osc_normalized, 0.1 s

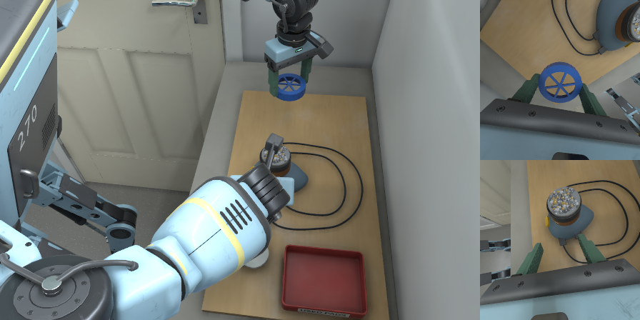R 535 -90 917, 6 62 -79, 100 -9 0, 70. L 606 166 968, 0 0 -100, -87 -49 0, 75. Base. Camera 512 -537 1552, -3 63 -77, 100 0 -4

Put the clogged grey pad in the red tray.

[0.008, 0.025, 0.074, -0.114, 0.010, 0.019, -0.26, 0.015, 0.056, 0.000, -0.001, 0.001, 0.017, -0.20, 0.000, 0.000, 0.000]
